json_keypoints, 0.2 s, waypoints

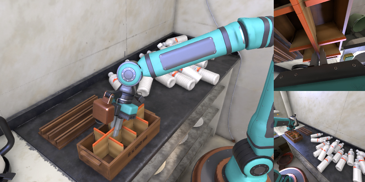R 579 330 96, 10 43 -90, -97 23 0, 5. Camera 265 850 676, 33 -76 -55, -91 -41 1
{"arm": {"points": [567.4, 278.5, 203.9, 591.1, 327.2, 96.1, 567.0, 332.8, 96.2]}}

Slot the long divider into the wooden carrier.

{"arm": {"points": [567.4, 279.1, 188.8, 588.8, 328.2, 80.9, 569.4, 332.8, 81.0]}}
